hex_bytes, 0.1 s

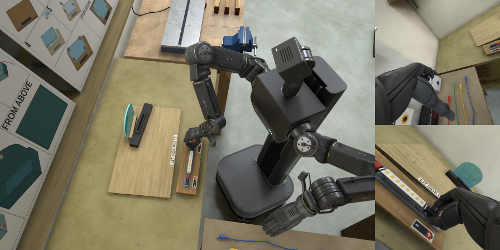R 15 1223 650, 0 100 -2, -100 0 9, 13, tips 12 25 104, 21 51 105, 6 51 106, -9 36 47, -18 36 42. L 281 953 237, 0 100 0, 92 0 39, 81, tips 13 10 103, 18 -89 104, 3 -90 105, -11 -90 102, -24 -88 86. Camera 1267, -1 85 53, 100 1 0

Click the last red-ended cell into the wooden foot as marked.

7F880C7AD800800800C098007D68008008307FF8008378008038038167FE7FA814800800800800800800000800800800800800800800800800800800800800800800
